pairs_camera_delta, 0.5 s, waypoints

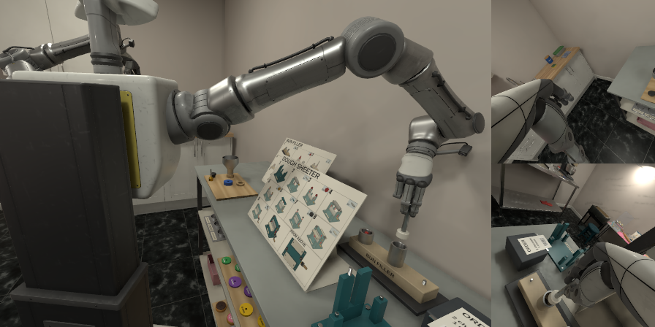R 435 122 587, -4 96 29, -70 18 -69, 2, tips 17 39 133, 26 57 135, 7 58 135, -11 47 60. L -539 -379 1065, -4 96 29, -7 28 -96, 104, tips 9 10 133, 25 -112 135, 7 -113 135, -11 -113 131. Base. Camera 491, 4 -96 -29

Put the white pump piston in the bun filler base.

R: position x=+0 y=+10 z=+3 rotation rx=+0.0 ry=+0.0 rz=-0.3 grip=-2 thumb thumb_x=-4 thumb_y=+7 thumb_z=-2 index index_x=+0 index_y=-2 index_z=-1 middle middle_x=+0 middle_y=-5 middle_z=-3 ring ring_x=+0 ring_y=+0 ring_z=+0 | L: position x=-1 y=+0 z=+0 | base forward=+0 left=+0 turn_left=+0.0
